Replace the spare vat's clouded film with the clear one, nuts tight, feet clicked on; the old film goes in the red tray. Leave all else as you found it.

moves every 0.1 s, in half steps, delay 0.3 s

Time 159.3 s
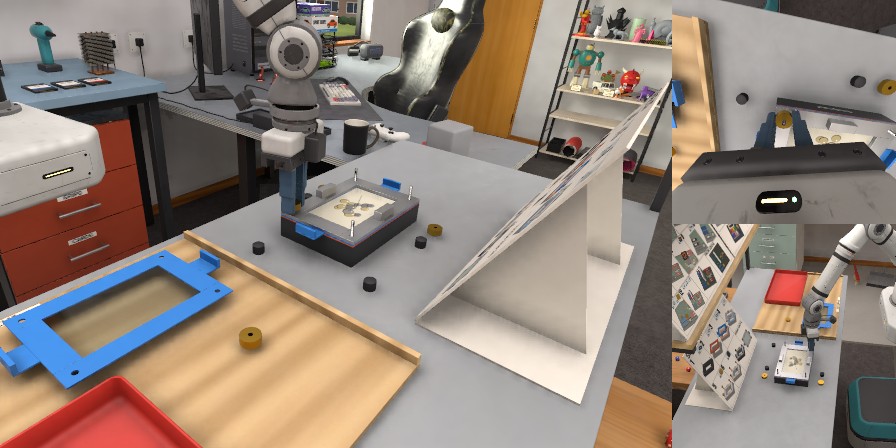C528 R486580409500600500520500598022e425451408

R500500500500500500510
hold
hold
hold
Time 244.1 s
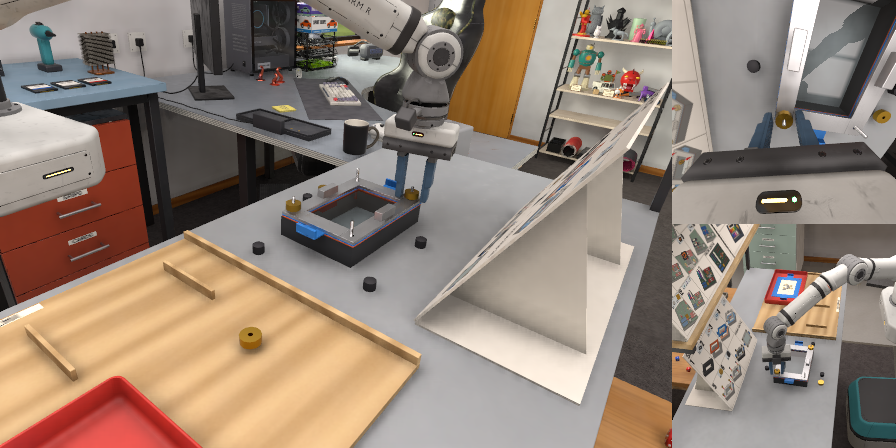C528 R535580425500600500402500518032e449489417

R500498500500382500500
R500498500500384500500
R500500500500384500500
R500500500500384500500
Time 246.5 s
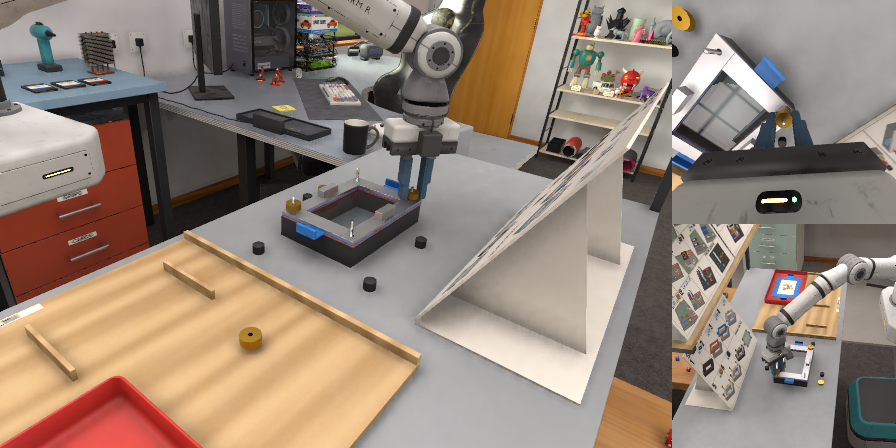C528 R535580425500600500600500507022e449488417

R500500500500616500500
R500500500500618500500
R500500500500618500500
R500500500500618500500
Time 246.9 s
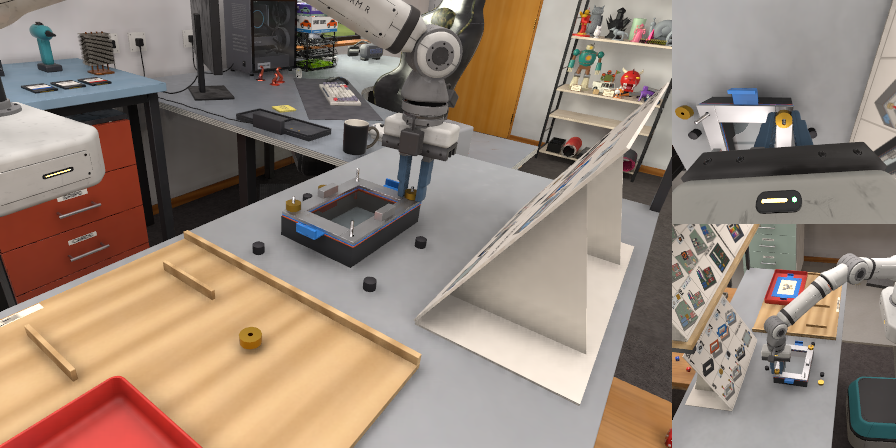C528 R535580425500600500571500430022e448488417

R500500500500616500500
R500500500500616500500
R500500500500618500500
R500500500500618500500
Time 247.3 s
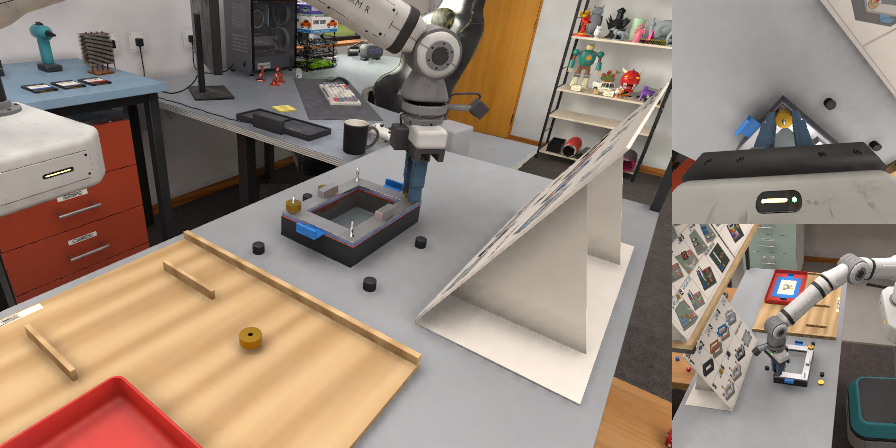C528 R535580425500600500493500400022e448488417

R499500498500616500500
R499500498500616500500
R499500498500618500500
R499500498500618500500
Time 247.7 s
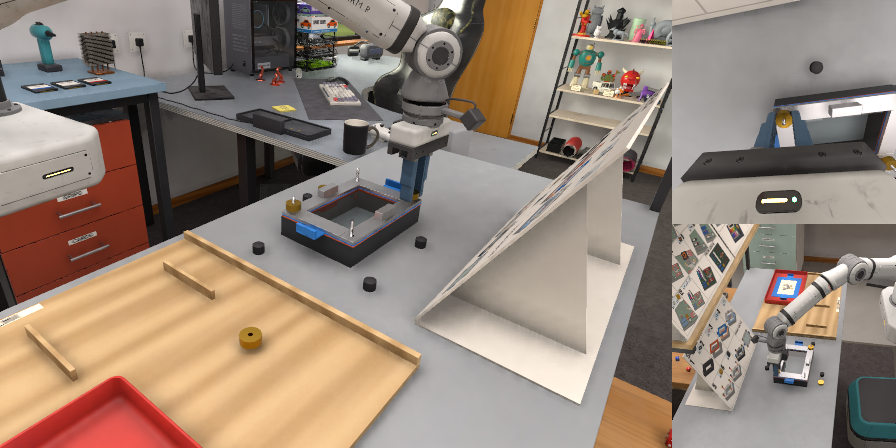C528 R535580425500600500420500440022e449489417

R499500498500616500500
R499500498500616500500
R499500498500618500500
R499500498500618500500
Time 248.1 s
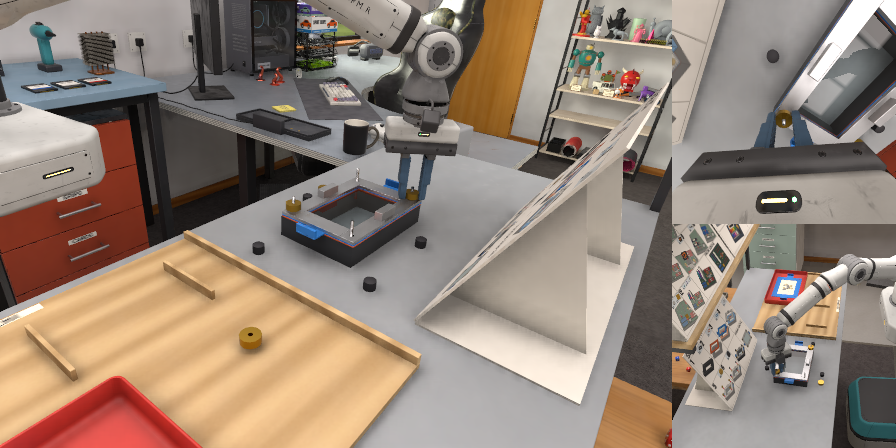C528 R535580425500600500402500521022e449489417

R499500498500610500500
R499500498500570500500
hold
hold
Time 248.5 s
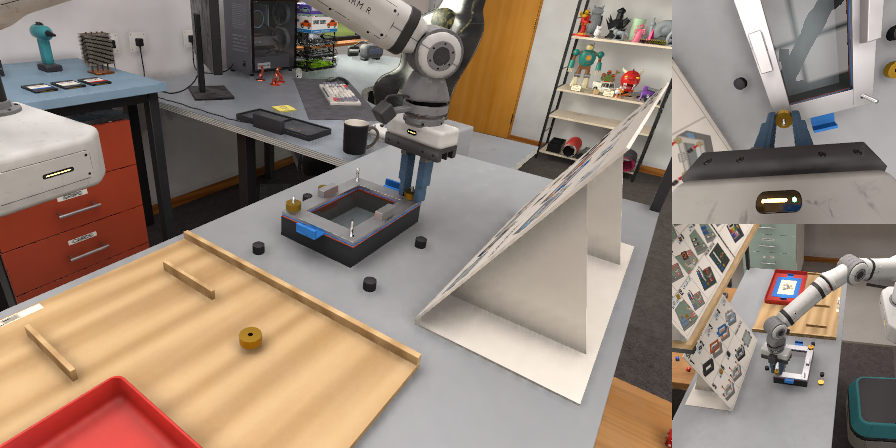C528 R536580425500600500460500591022e449489417

R497500499500500500500
hold
hold
R497500499500498500510
hold
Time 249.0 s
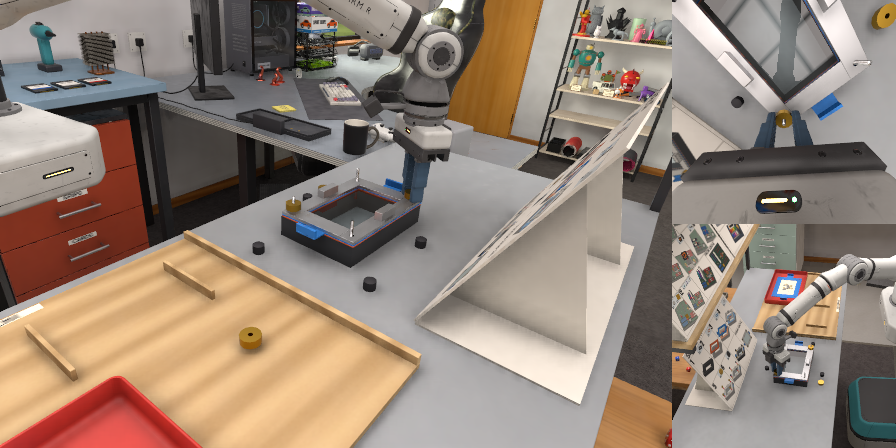C528 R536580425500600500471500596022e449489417

hold
hold
R501500502500492500500
R501500502500452500500
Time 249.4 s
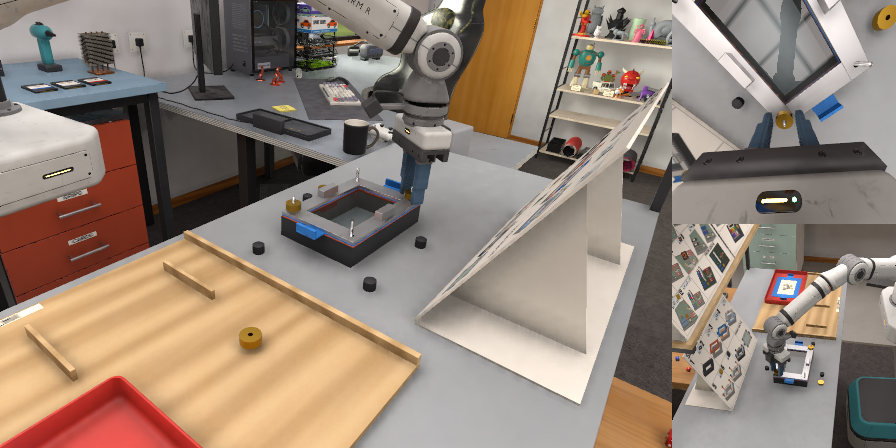C528 R535580425500600500470500595032e449489417

R500500500500410500500
R500500500500388500500
R500500500500384500500
R500500500500382500500
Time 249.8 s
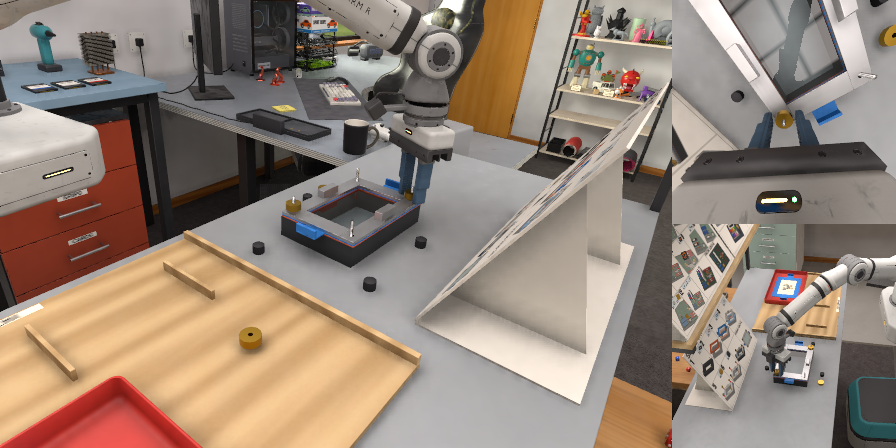C528 R535580425500600500441500580032e449489417

R500498500500382500500
R498498501500384500500
R498500501500384500500
R500500500500382500500
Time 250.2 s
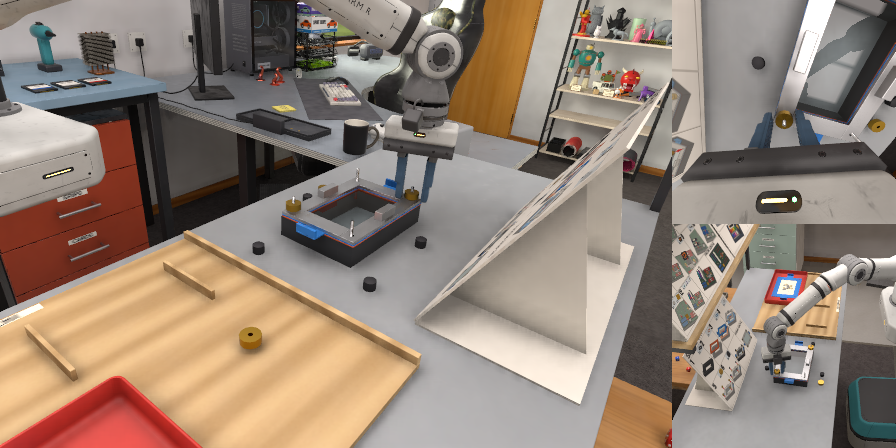C528 R536580425500600500400500497032e449489417

R502498499500382500500
R500498500500384500500
R498500501500384500500
R500500500500384500500
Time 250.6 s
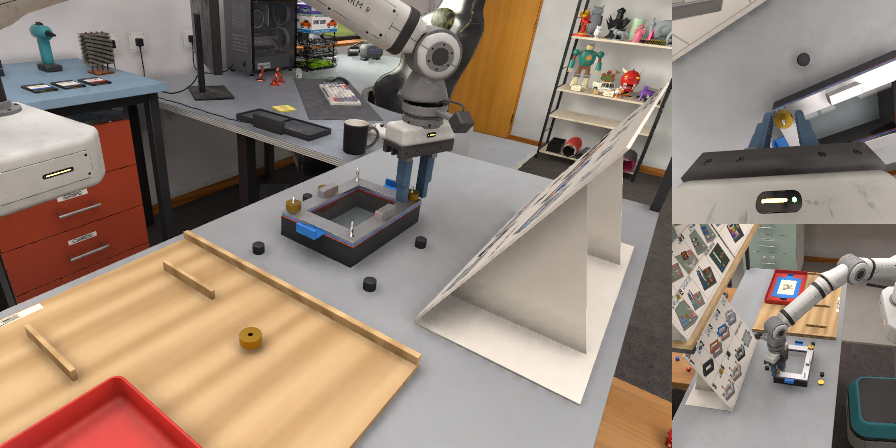C528 R536580425500600500429500430032e449489417

R500498500500384500500
R500498500500382500500
R500498500500382500500
R500500500500384500500
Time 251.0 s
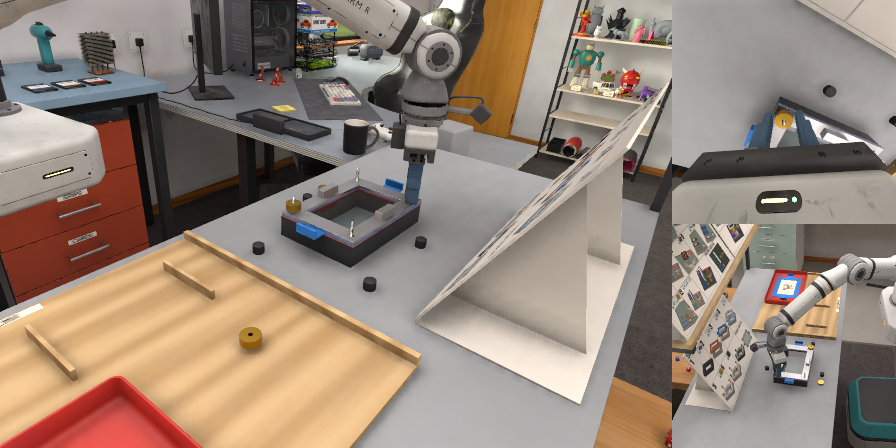C528 R535580425500600500506500400032e448488417

R500500500500384500500
R500500500500382500500
R500500500500382500500
R498500501500384500500
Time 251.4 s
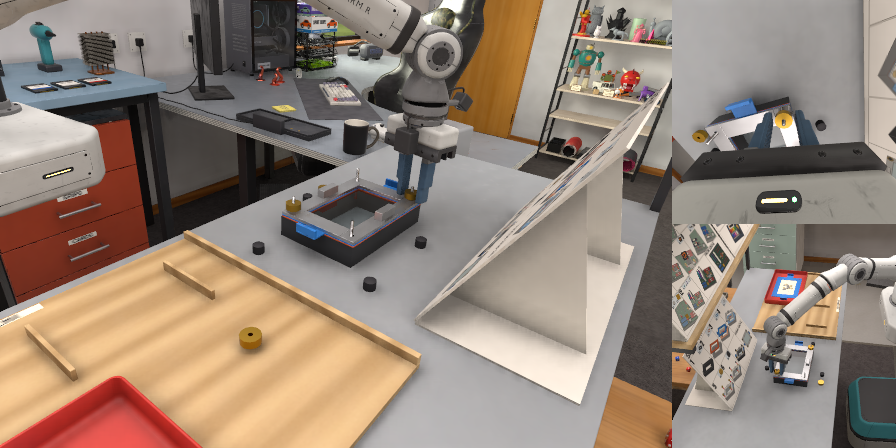C528 R536580425500600500579500439032e449489417

R498500501500392500481
R498498501499430498500
hold
R500498500500496500500
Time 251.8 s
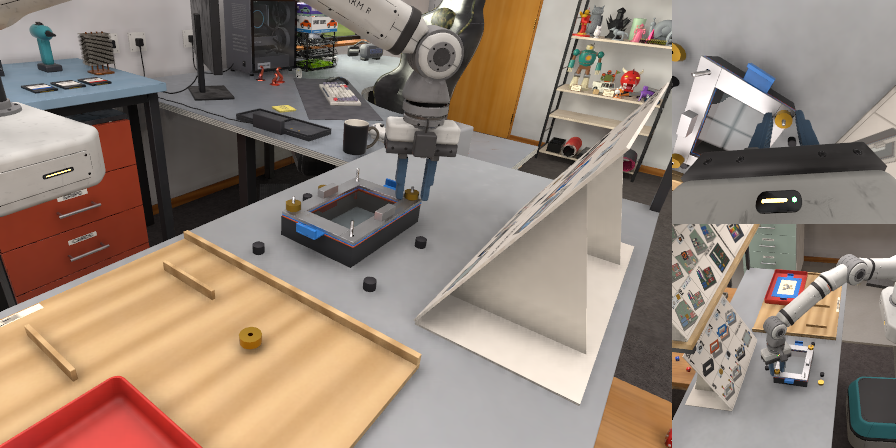C528 R535580425500600500597500525026e449489417

R500498500500508500500
R500498500500548500500
R500500500500592500500
R500500500500612500500
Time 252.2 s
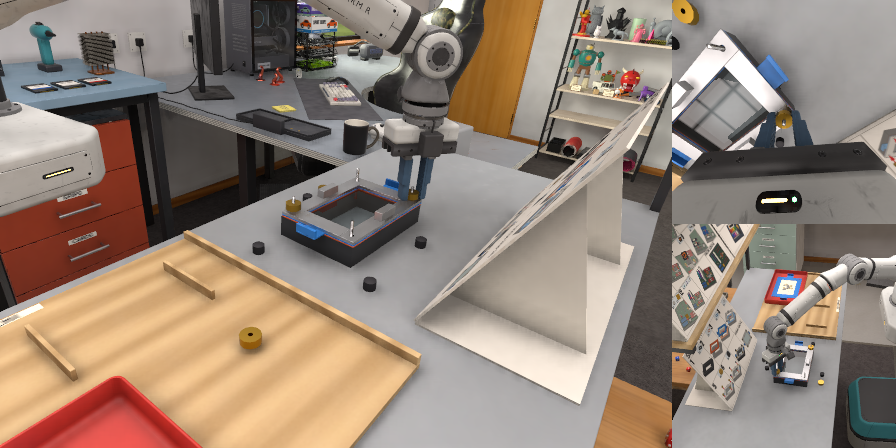C528 R535580425500600500596500528022e449489417

R500500500500616500500
R499500498500618500500
R499500498500618500500
R499500498500616500500
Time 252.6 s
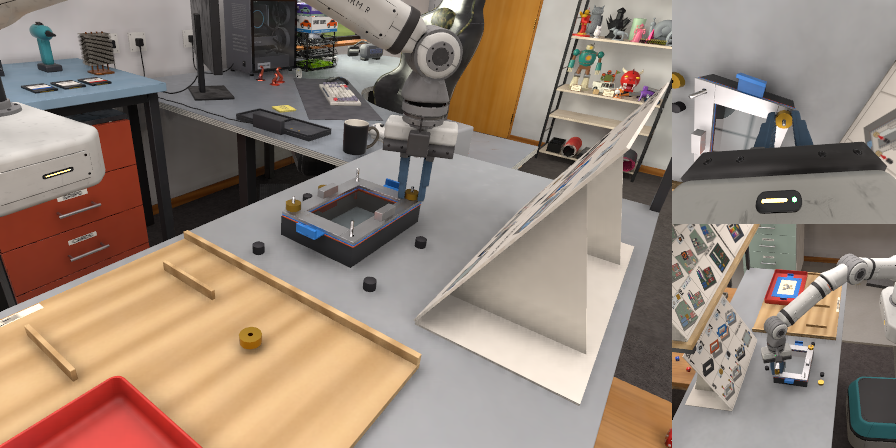C528 R535580425500600500590500456022e449489417

R499500498500616500500
R499500498500618500500
R500500500500618500500
R500500500500616500500
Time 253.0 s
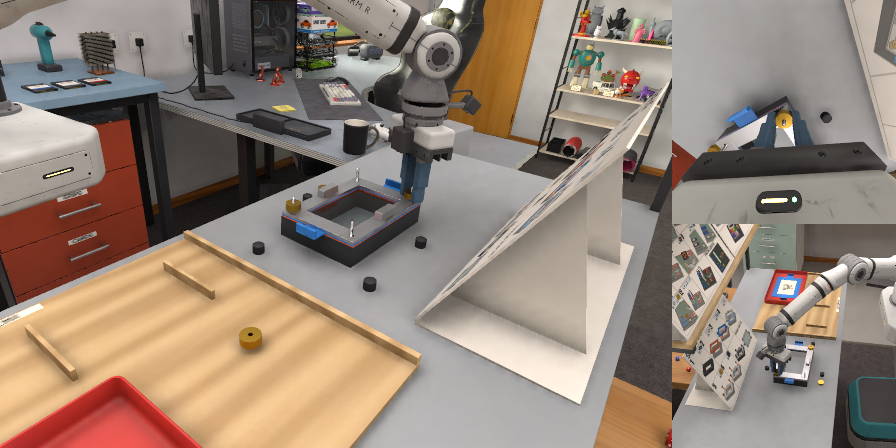C528 R535580425500600500515500401022e449488417

R500500500500616500500
R500500500500618500500
R500500500500618500500
R500500500500616500500
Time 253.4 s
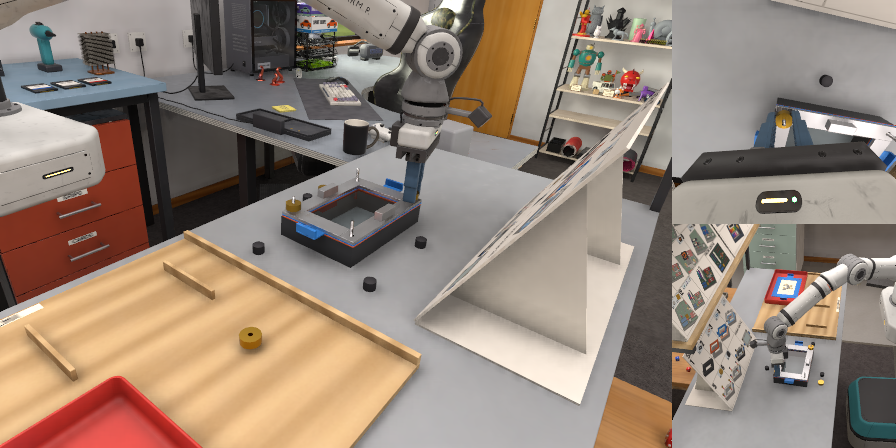C528 R535580425500600500435500424022e449489417

R500500500500616500500
R500500500500618500500
R500500500500618500500
R500500500500616500500
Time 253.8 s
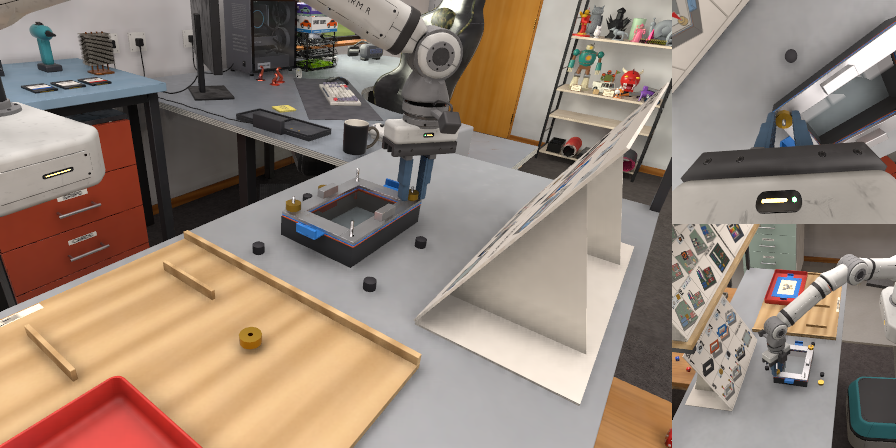C528 R535580425500600500401500489022e449489417

R500500500500616500500
R500500500500618500500
R500500500500610500500
R500500500500570500500
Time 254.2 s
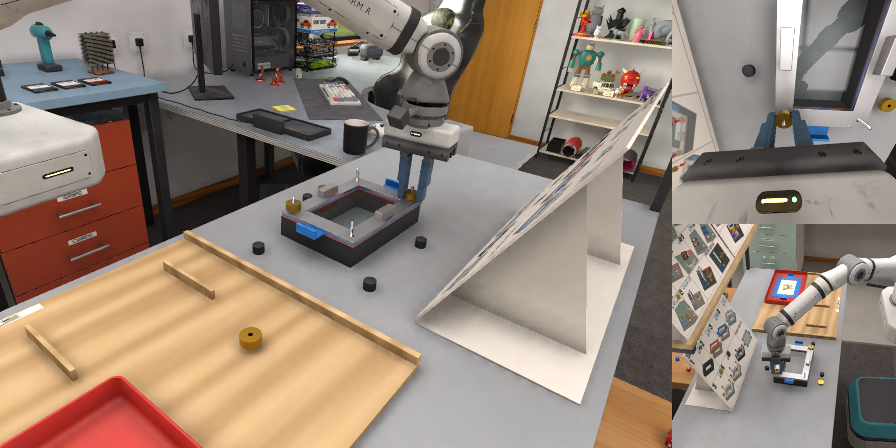C528 R535580425500600500426500568022e449489417

hold
hold
hold
R500500500500500500510
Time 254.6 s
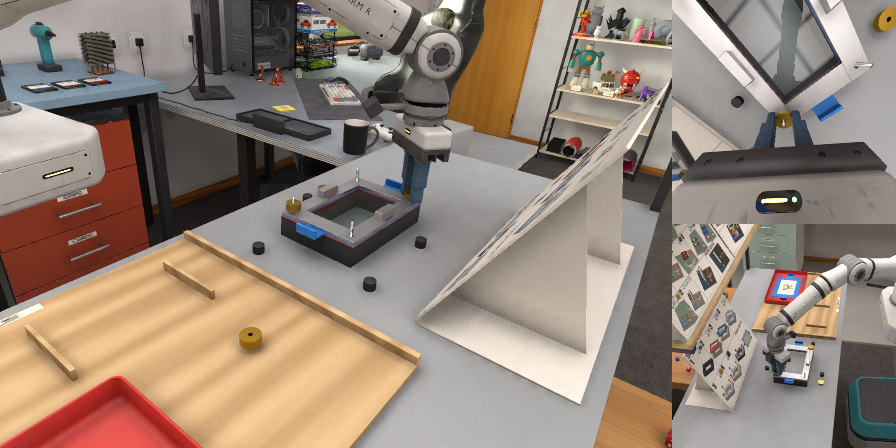C528 R535580425500600500470500595022e449489417

hold
hold
hold
R500500500500474500500
R500500500500430500500
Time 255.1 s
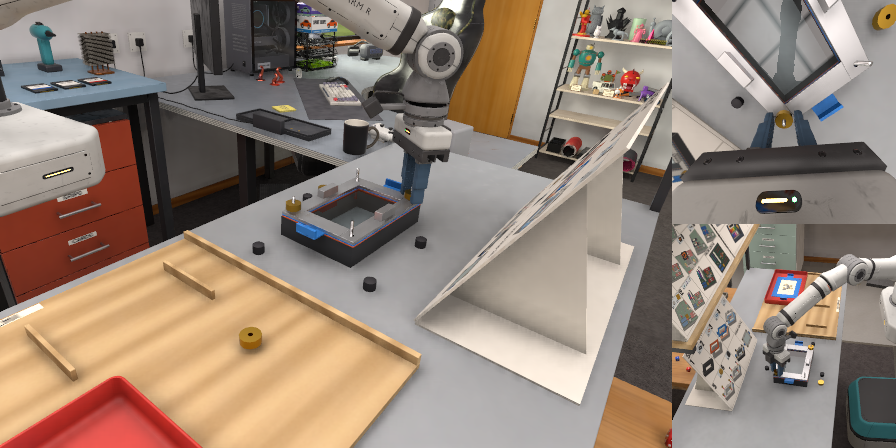C528 R535580425500600500470500595032e449489417

R500500500500398500500
R498498501500386500500
R498498501500384500500
R500498500500384500500
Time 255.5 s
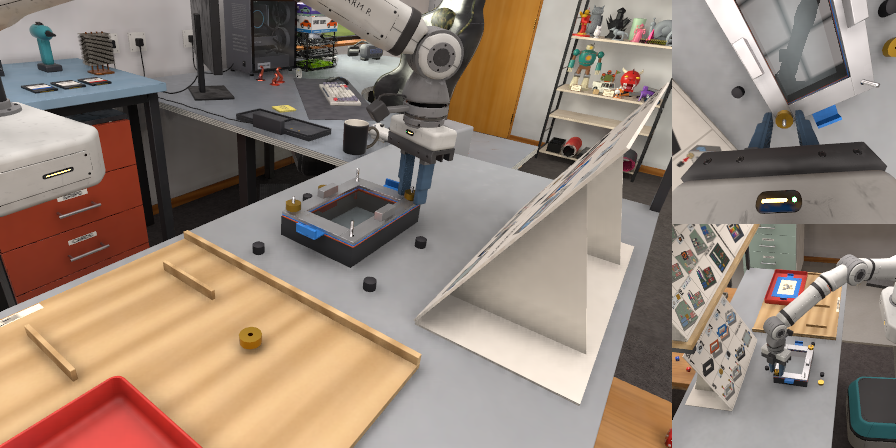C528 R536580425500600500426500567032e449489417

R500500500500384500500
R500500500500384500500
R500500500500386500500
R500498500500386500500
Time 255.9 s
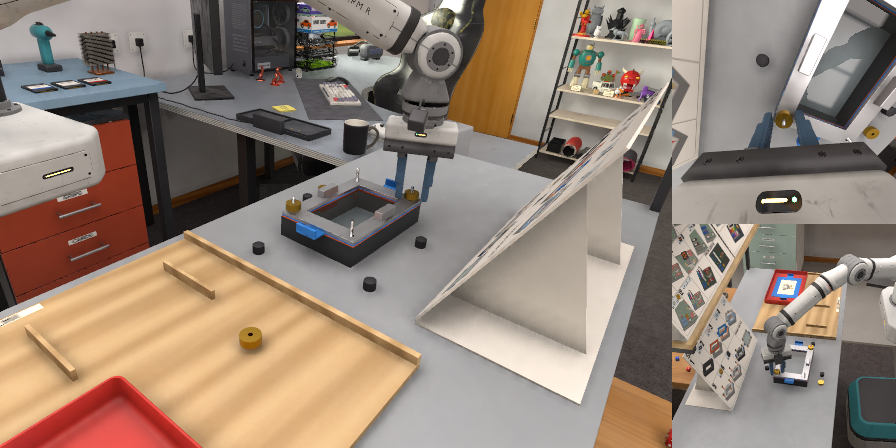C528 R535580425500600499401500488032e449489417

R500498500501384502500
R500498500501384502500
R500500500500386500500
R497500499500386500500
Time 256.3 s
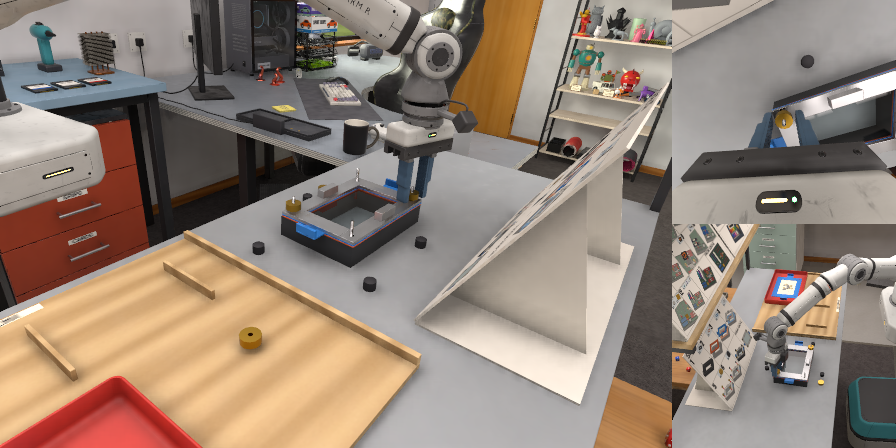C528 R535580425500600500435500424032e449489417

R498500501500384500500
R500500500500384500500
R500500500500384500500
R500498500500384500500
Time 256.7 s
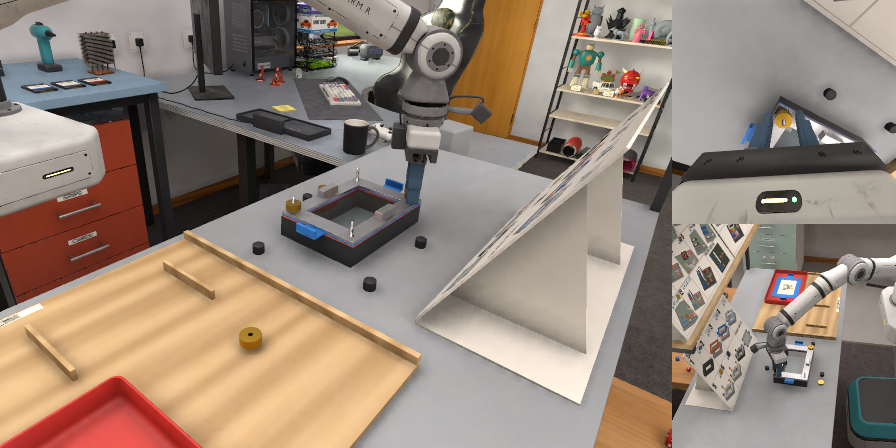C528 R535580425500600500513500401032e449489417

R500498500500384500500
R500500500500386500500
R500500500500386500500
R500500500500384500500
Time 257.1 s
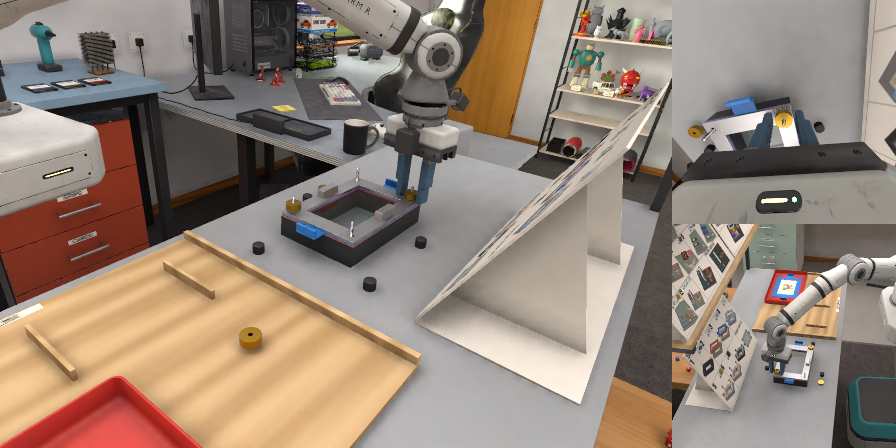C528 R535580425500600500583500444032e449489417

R500498500500384500500
R498500501500384500500
R498500501500384500500
R500500500500386500500
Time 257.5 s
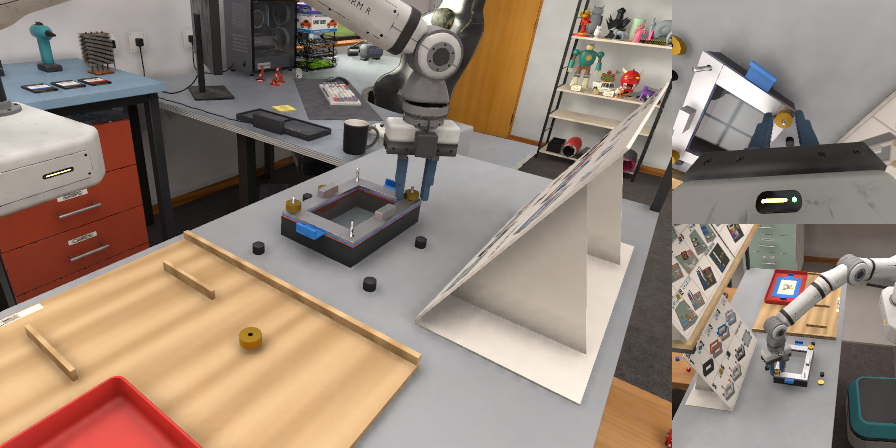C528 R536580425500600500597500525032e449489417

R500498500502410499481
R500498500502454499500
R500498500500488500500
hold
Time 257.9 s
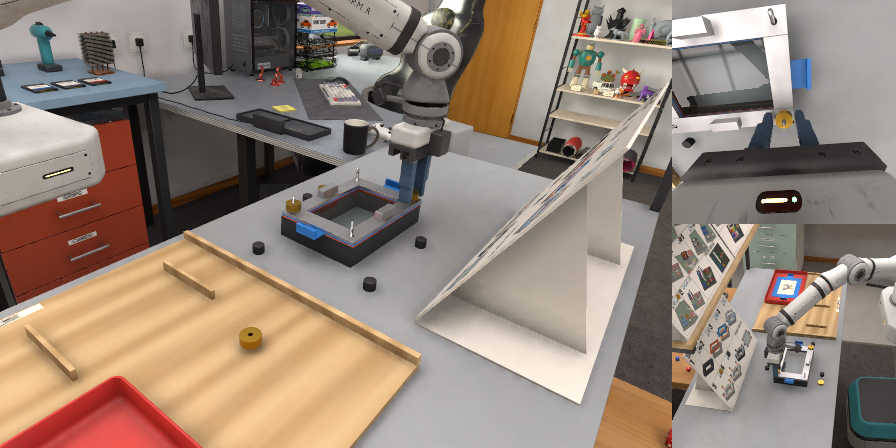C528 R535580425500600500548500588025e449489417

hold
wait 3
R500500500500546500500
R500500500500594500500
R500500500500614500500
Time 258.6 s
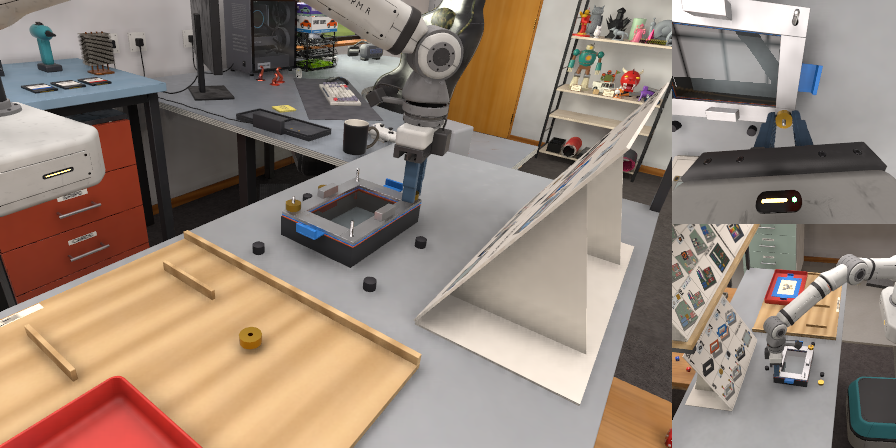C528 R535580425500600500546500589022e449489417

R500500500500614500500
R500500500500616500500
R500500500500616500500
R500500500500616500500
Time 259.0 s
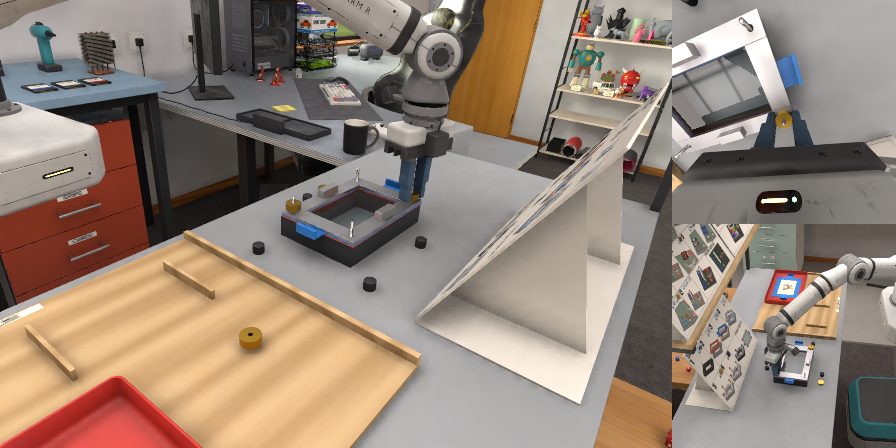C528 R535580425500600501590500543022e449489417

R500500500501614502500
R500500500501614502500
R500500500500616500500
R500500500500616500500
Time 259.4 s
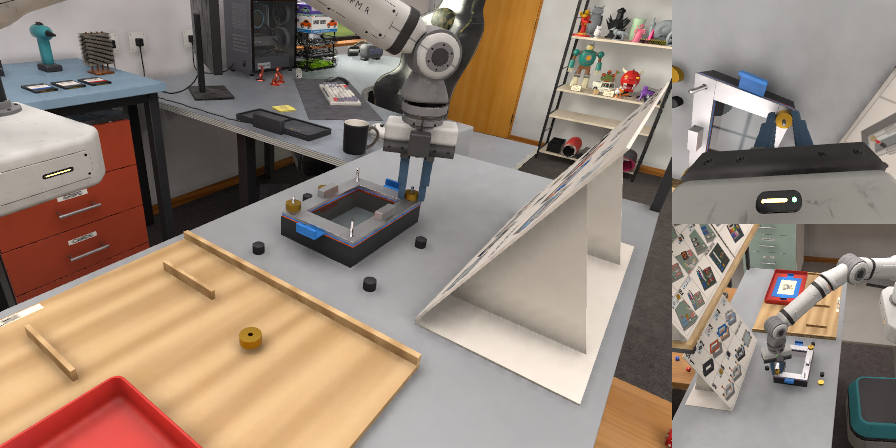C528 R535580425501600500592499461022e449488417

R500500500501616502500
R500500500501616502500
R500500500500614500500
R500500500500614500500
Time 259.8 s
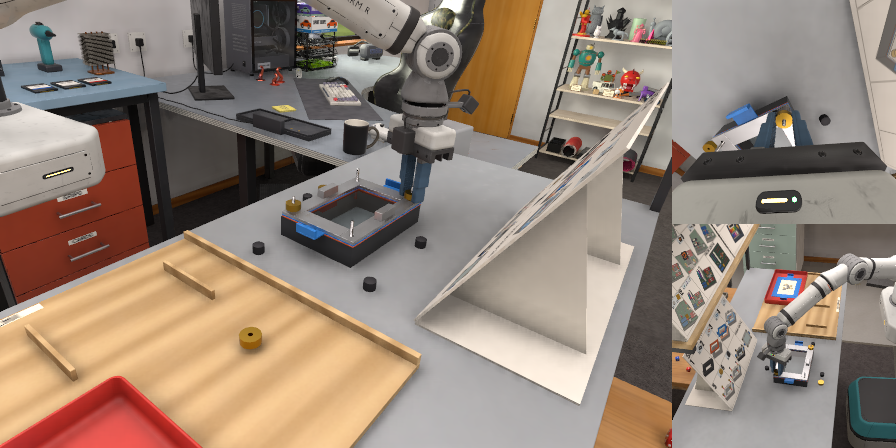C528 R535580425501600500532500405022e449489417

R500500500500616500500
R500500500500616500500
R500500500500616500500
R500500500500616500500
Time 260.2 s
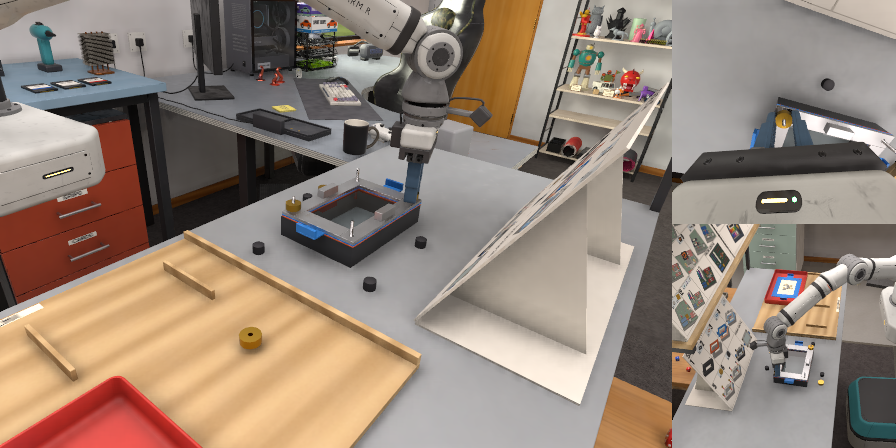C528 R535580425500600500451500413022e449489417

R500500500500612500500
R500500500500592500500
R500500500500570500500
R500500500500550500500
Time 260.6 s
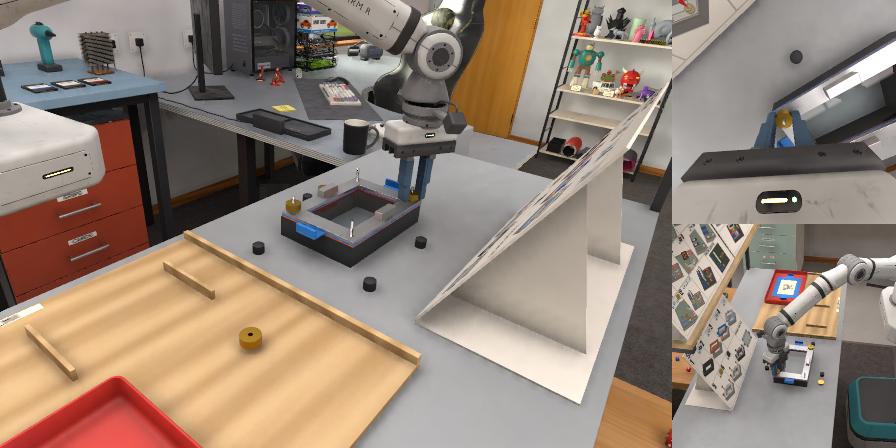C528 R535580425500600500402500478022e449489417

R500500500500536500500
R500500500500522500500
hold
hold
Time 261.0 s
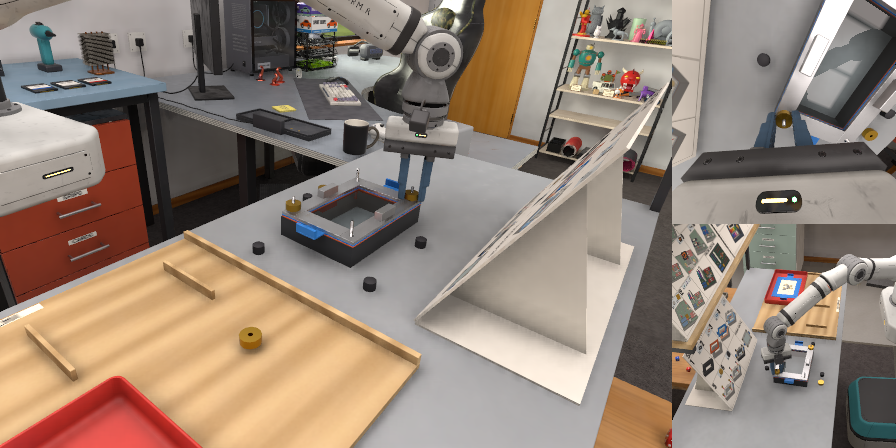C528 R535580425500600500403500523022e449489417

R498500501500504500516
hold
hold
hold
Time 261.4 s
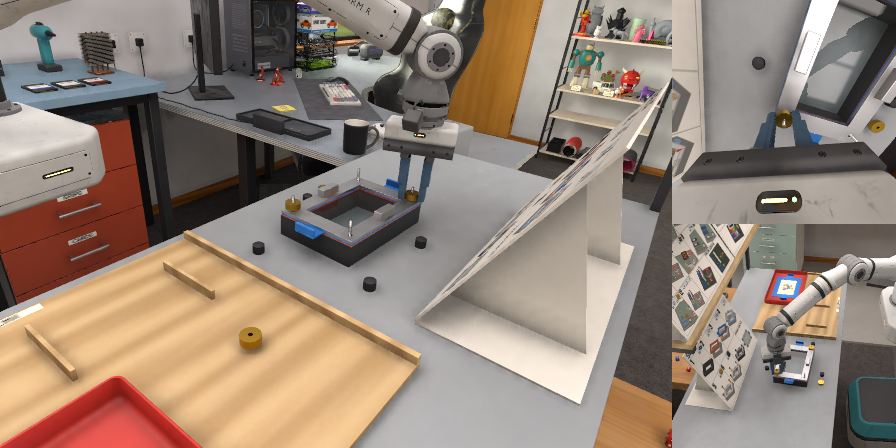C528 R535580425500600500404500529023e449489417

hold
hold
R500496500500498500500
R496476495500482500500
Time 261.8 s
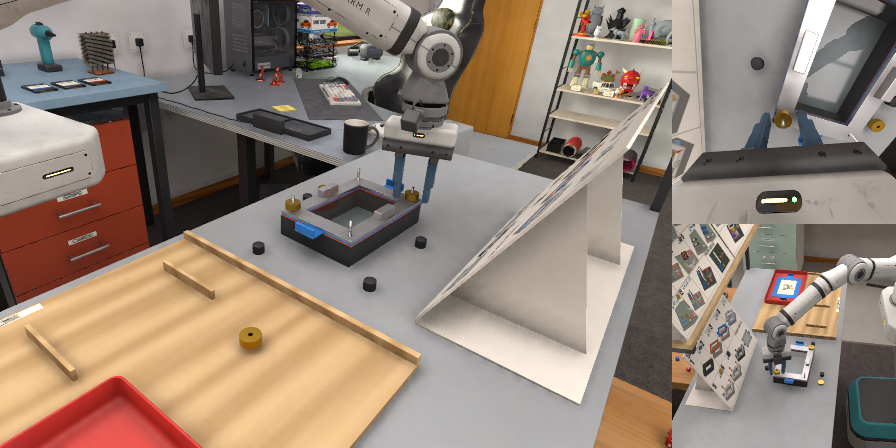C528 R535580425500600500405500530039e449489417

R491456486500462500500
R475454462500444500500
R459468438500434500500
R446484419500430500500
R439494411500428500500
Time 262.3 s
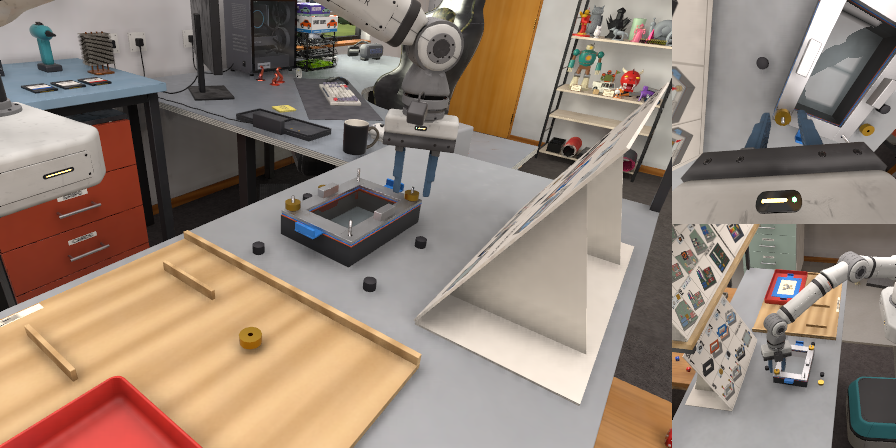C528 R534575423500600500401500511039e446482415

R436498407500428500500
R435498405501428502500
R437500405499428503500
R437500405498428501500
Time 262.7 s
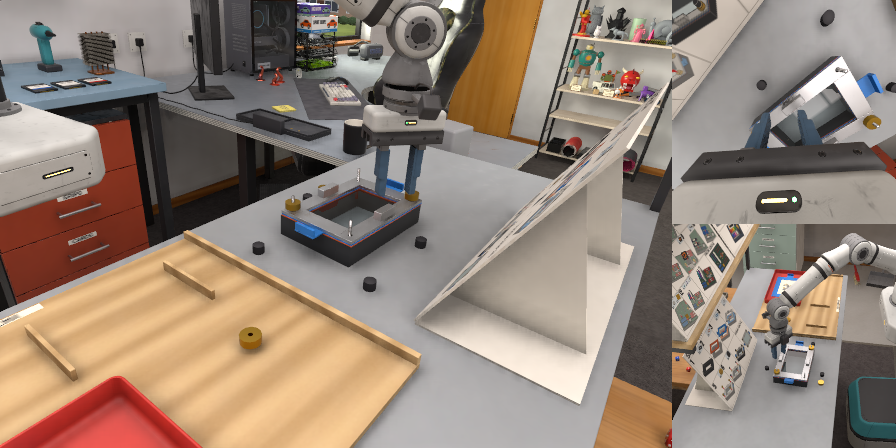C528 R521572403501600500411501455039e439468406

R436500407500428500500
R436498407500428500500
R438500407498428501500
R437500405498428501500
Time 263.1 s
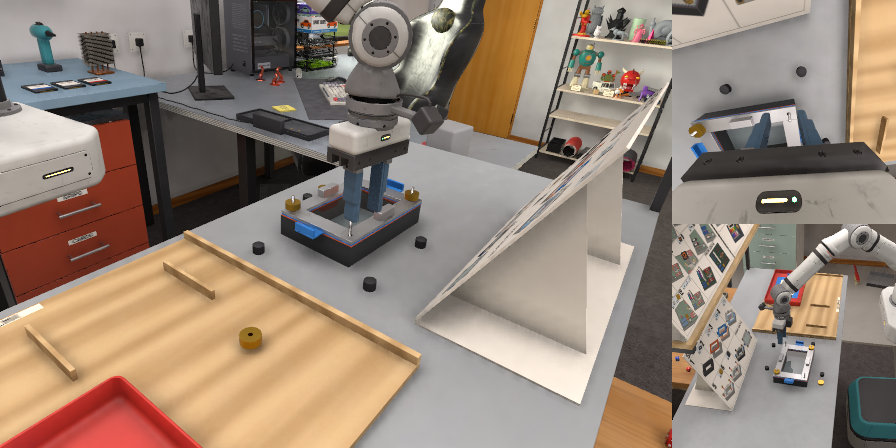C528 R509572386500600500440500420039e432459395

R435500405498428501500
R438498407500428500500
R439498411501430502500
R443502416498436501500
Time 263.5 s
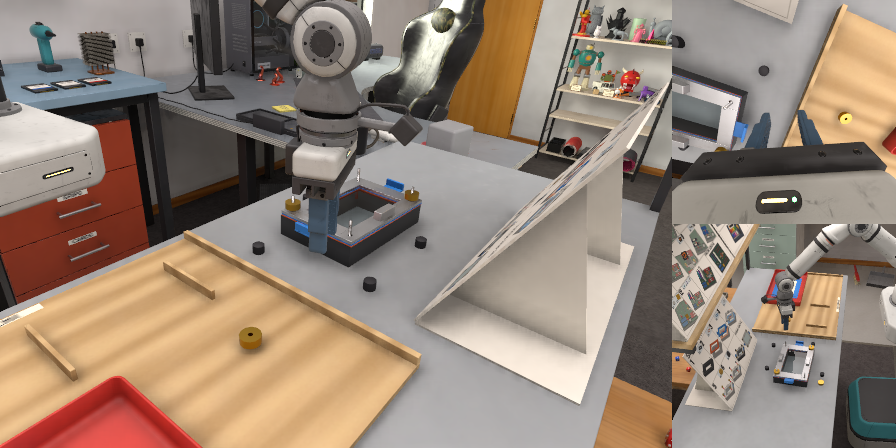C528 R493572363501600500495500400039e425454385

R455520435498450501500
R471538457498466501500
R487546481
R496542495500496500500
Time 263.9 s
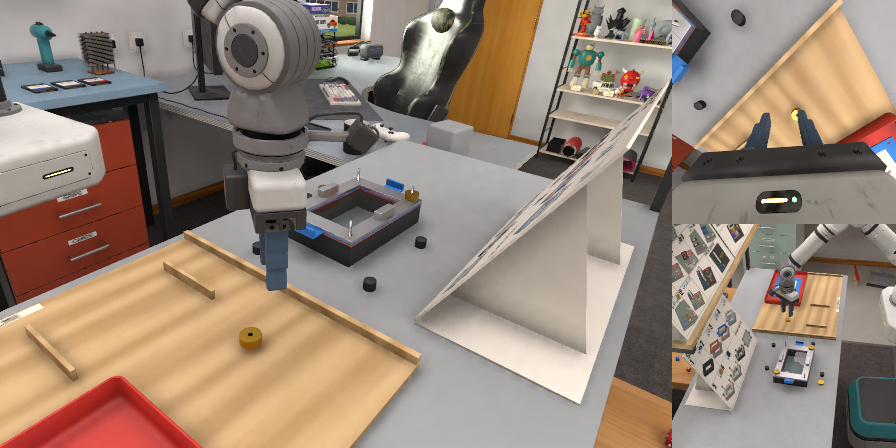C528 R482572348501600500536500407039e419452376

R500524500
R500508500500500500500
hold
hold
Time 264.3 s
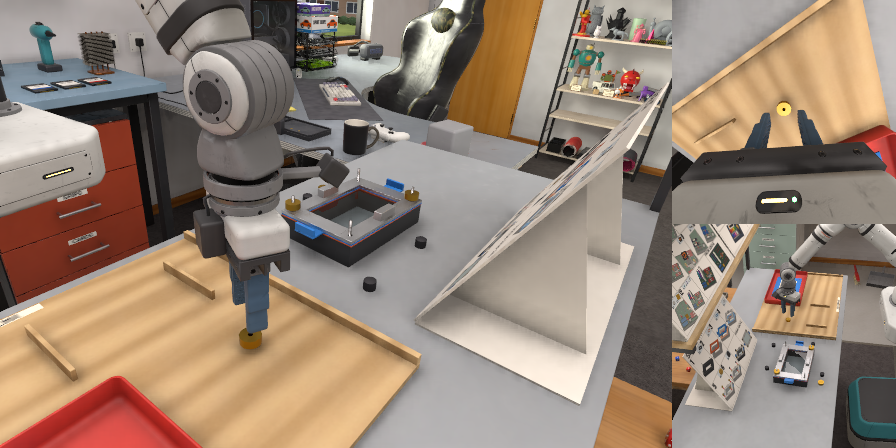C528 R480581344500600500546500411039e422456373

hold
R500516500
R500532500
R500538500
R500530500
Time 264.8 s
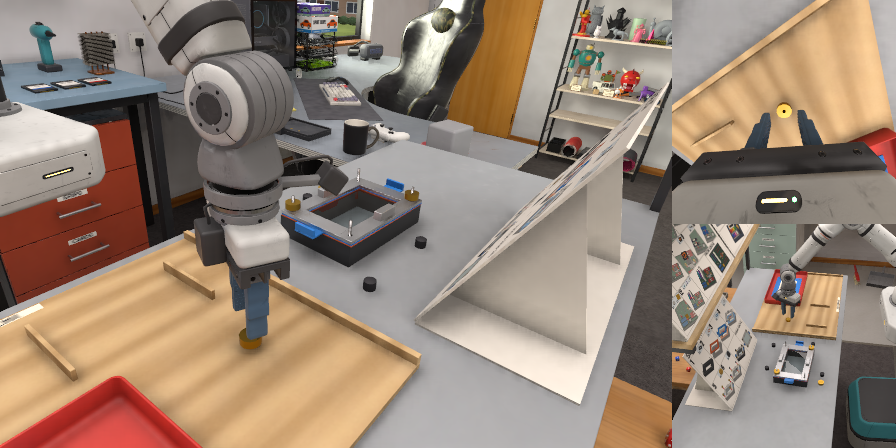C528 R480582344500600500546500411039e422457373

R500516500
hold
hold
R498500501498500501475
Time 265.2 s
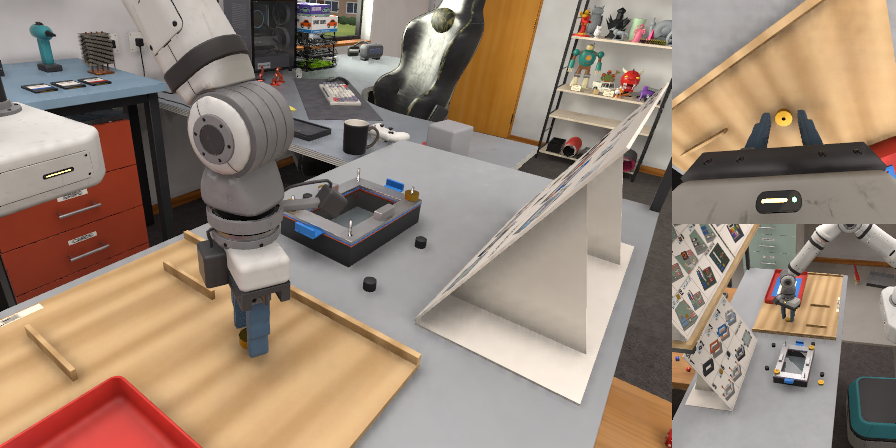C528 R480589344500600500546500411039e425460372

hold
hold
hold
hold
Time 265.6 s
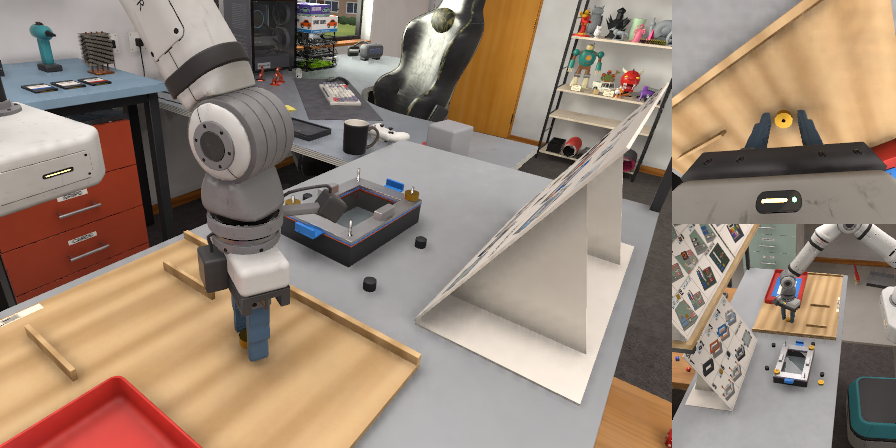C528 R480589344500600499546500411039e425460372

R500498500
hold
hold
hold
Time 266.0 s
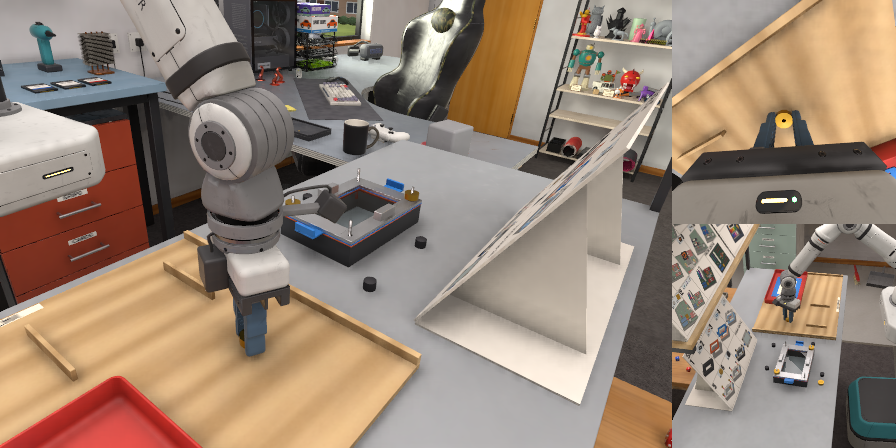C528 R480589344500600499546499411022e425460372

R500478500500480500500
R500454500500460500500
R500432500500442500500
R501422502500430500500
R509430514500426500500
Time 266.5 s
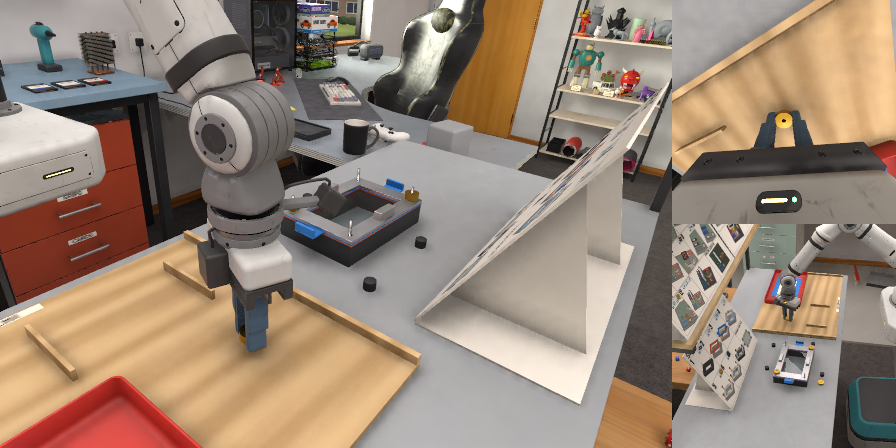C528 R480583344500600499562499422022e423457373

R516450530500426500500
R530474553501424502500
R541490568501420502500
R548498581500416500500
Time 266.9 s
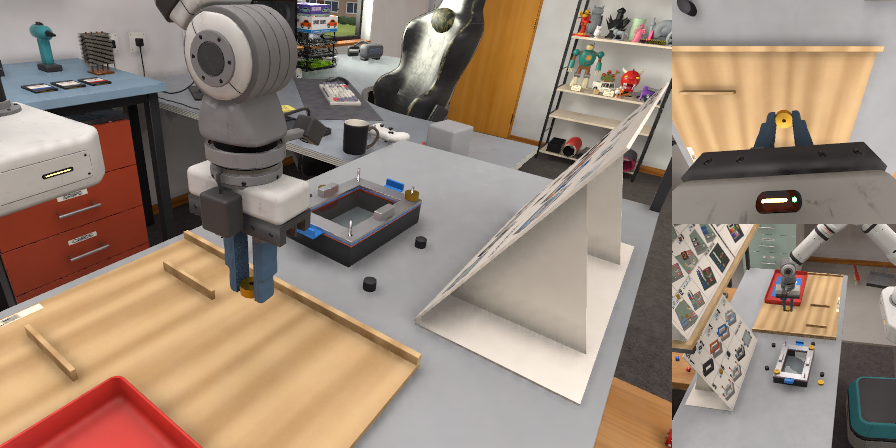C528 R482571347501600499591499459022e418451377

R551498584502412499500
R550500587502410499500
R552500586502410499500
R552500588500412500500
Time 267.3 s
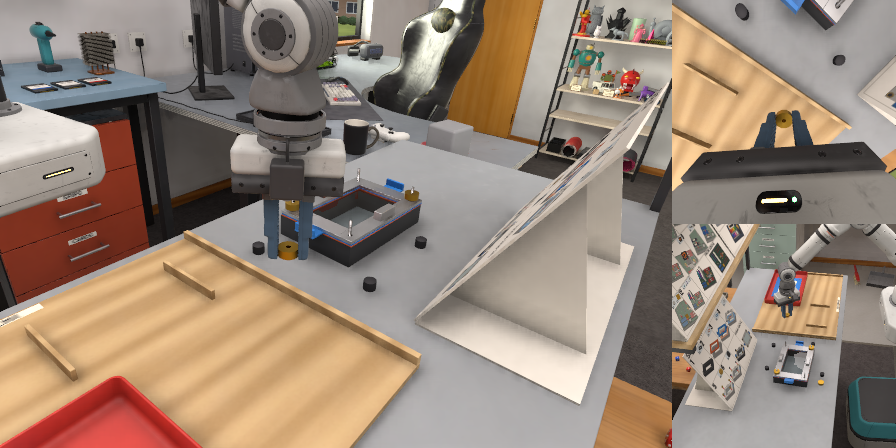C528 R493569365500600500596500528022e423452385

R552498586499414498500
R545500578501422497500
R538500563502432499500
R524506542502448499500
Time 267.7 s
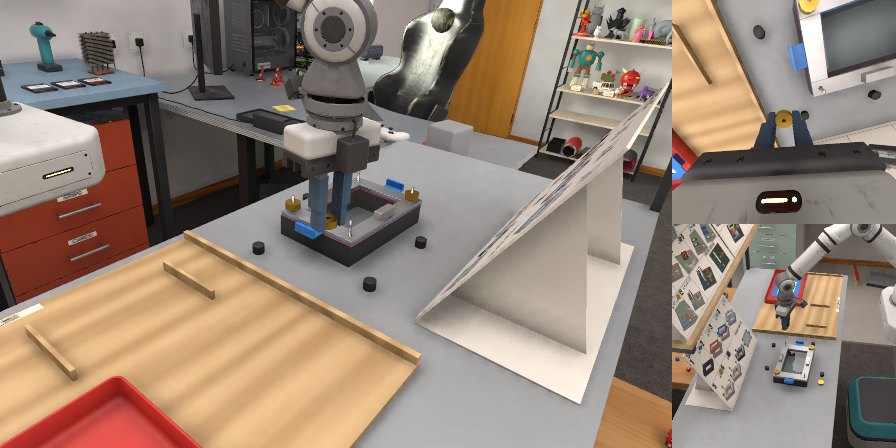C528 R503569381500600499566501575022e429456395

R514510525500466500500
R506506511500482500500
hold
hold
